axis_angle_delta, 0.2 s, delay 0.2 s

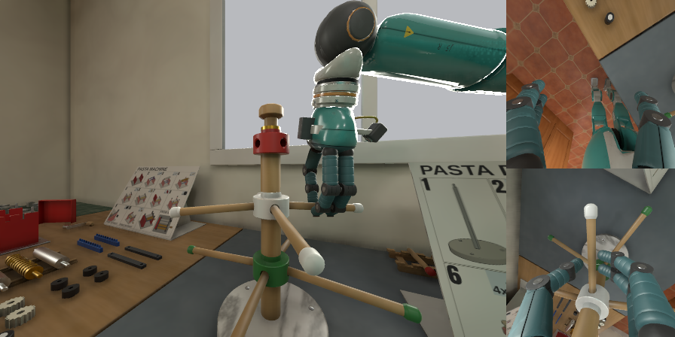R 372 -281 199, 23 -8 -97, -88 41 -25, 21, tips 0 -20 145, 12 18 147, -12 18 147. L 419 178 190, -1 -1 -100, 0 -100 1, 126, tips 0 75 145, 12 -74 147, -12 -74 147. Base. Head -31 0. Camera 186 -46 254, 86 -51 0, -51 -86 0

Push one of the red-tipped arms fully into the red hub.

right position: -0.1 0.0 0.2; gripper: 2.3; thumb: 0.0 -0.1 0.0; index: 0.0 0.1 0.0; middle: 0.0 0.1 0.0
base: 0.0 0.0 0.0
